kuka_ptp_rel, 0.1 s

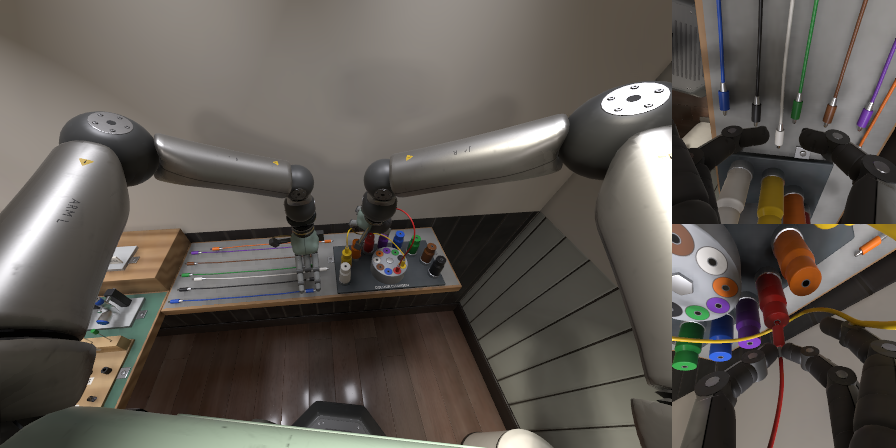R joints 110 12 -124 99 -58 -16 108, 631 -65 987, 51 -4 -86, 35 92 16, 2, tips 0 -15 145, 23 41 147, 0 5 145, -23 41 147. L joints 102 22 -123 94 -61 9 -5, 542 129 909, 0 0 -100, 97 23 0, 25, tips 0 22 129, 23 -103 129, 0 -20 131, -23 -102 129. Torso joints 786. Base. Camera 136 7 1513, 69 6 -72, 8 -100 0

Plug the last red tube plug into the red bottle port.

R: PTP_REL {A1 0.01, A2 0.02, A3 0.01, A4 0.06, A5 -0.02, A6 -0.03, A7 0.03}
R: GRIP(0.0)
R: SET_thumb({thumb_x 0.0, thumb_y 4.4, thumb_z 0.3})
L: PTP_REL {A1 0.01, A2 0.01, A3 0.01, A4 0.06, A5 -0.01, A6 -0.03, A7 0.04}
L: GRIP(25.2)
